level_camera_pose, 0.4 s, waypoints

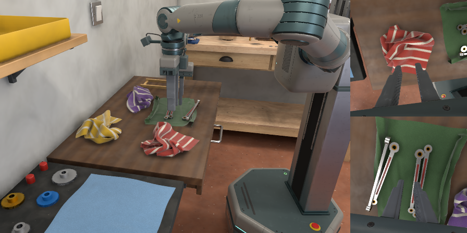R 9 476 1097, 0 100 0, -99 0 14, 22. L -5 371 832, 1 100 0, 21 -1 98, 30. Base. Camera 1333, 0 45 89, 100 -1 0
R502619524500600500401500514022 L499593458501600500521499598030 B500500500

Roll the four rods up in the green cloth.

R516619522500600500401500517018
